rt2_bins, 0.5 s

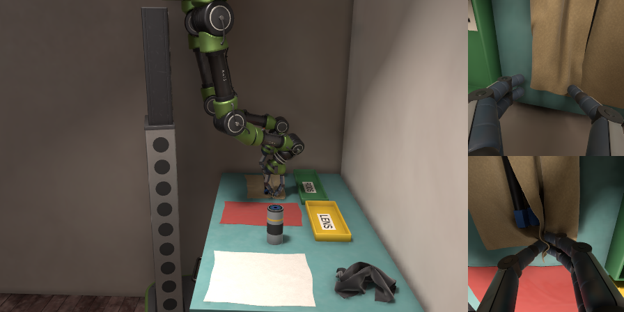R 369 -76 828, -3 1 -100, 97 -25 -3, 0, tips 0 -7 147, 12 6 148, -12 6 148. L 443 178 844, 17 -5 -98, -95 25 -18, 68, tips 0 43 146, 12 -42 147, -12 -42 146. Base. Camera -136 -1674 1491, 19 94 -28, 98 -20 -1

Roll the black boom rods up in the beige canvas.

0 127 127 133 126 122 128 255 128 138 120 128 119 122 128 119 122 128 128 128 128 128 128 116 128 128 128 128 128 128 128 128 128 128 128 128
